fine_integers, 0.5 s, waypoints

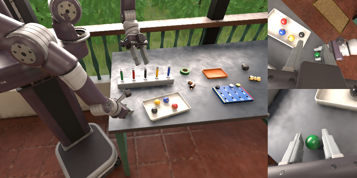R 294 263 22, -18 63 -75, 98 11 -14, 41. L 273 384 239, 70 -25 -67, -9 -96 27, 41. Camera 682 6 588, -58 45 -68, 65 76 -4
29357,26292,2248,-17044,-18070,-4801,4147,27254,38399,23863,26304,296,11033,4057

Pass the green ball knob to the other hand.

29405,26134,2953,-17065,-18139,-4846,2047,27257,38523,24053,26225,233,11117,4057
